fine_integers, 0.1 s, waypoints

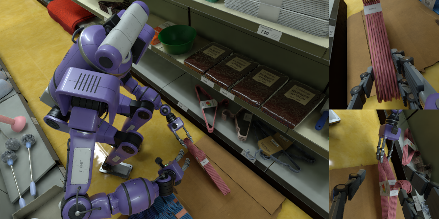R 435 -107 296, -1 80 -60, 79 38 49, 80. L 435 123 120, 62 -43 -65, -69 -70 -20, 41. Camera 639 -651 1340, -25 62 -74, 96 26 -11
43508,-10697,29636,-10851,-22491,-11175,7999,43492,12307,11982,24801,-11502,12380,4124

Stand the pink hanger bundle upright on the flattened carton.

43495,-10693,29625,-10866,-22473,-11124,7997,47351,10026,11004,24637,-9454,12224,2722
